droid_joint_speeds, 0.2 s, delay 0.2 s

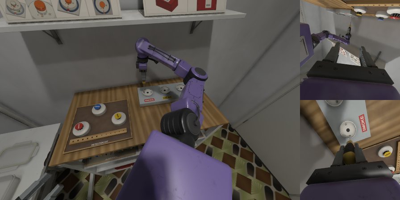R joints 128 96 66 93 -45 -131 18, 401 -578 211, 0 0 -100, -46 89 0, 30. L joints 80 73 75 122 14 -47 -103, 396 81 194, 0 -100 -6, 100 0 -1, 60. Torso joints 805. Base. Head -62 49. Camera 86 -69 648, 30 -58 -76, -89 -46 0

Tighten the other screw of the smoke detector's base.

[0.10, -0.02, -0.09, -0.01, -0.03, 0.01, -1.88, 0.78, 0.00, 0.00, 0.00, 0.00, 0.00, 0.00, 0.00, 0.36, 0.000, 0.000, 0.000, 0.00, 0.00, 0.00]
